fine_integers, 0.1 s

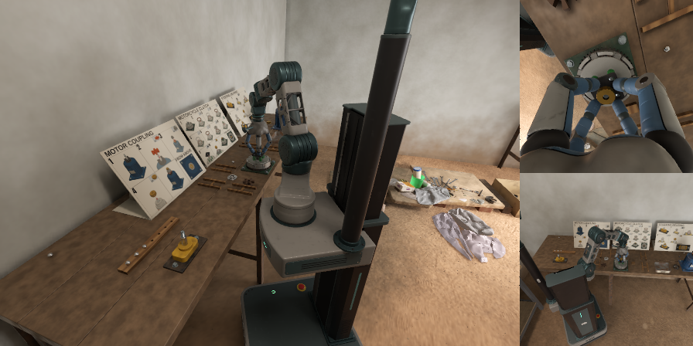R 89 -523 98, 0 -1 -100, -12 -99 1, 38, tips 0 -28 158, 28 0 158, 0 29 158, -28 0 157. Base. Camera 288 644 617, -15 -86 -49, -98 18 -1
8940,-52337,9786,31293,-1851,-21,3760,0,-2797,15753,2822,0,15764,0,2863,15770,-2803,0,15746,0,0,0

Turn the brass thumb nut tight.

8962,-52331,9748,30850,5838,-28,3757,0,-2789,15756,2809,0,15768,0,2789,15799,-2799,0,15757,6,-1,3
